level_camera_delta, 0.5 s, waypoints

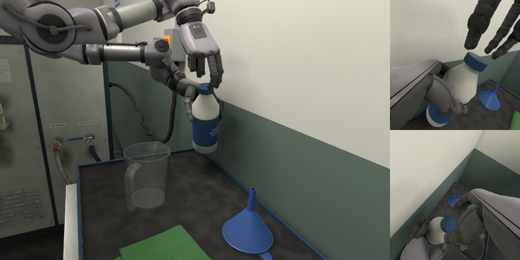R 33 83 658, 5 95 32, 47 26 -84, 57, tips 14 11 124, 24 83 125, 5 83 126, -11 40 66, -27 38 60. L 37 196 693, 20 72 -66, -98 10 -19, 72, tips 15 -7 125, 25 -96 127, 5 -92 126, -15 -92 122, -37 -92 108. Camera 1371, 1 33 94, 100 -4 0

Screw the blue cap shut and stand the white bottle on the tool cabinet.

R492503496505561511501t500500500i500501500m500501500r500500500l500500500 L501500497498501489485t505452488i501515502m498517498r500507500l500500500
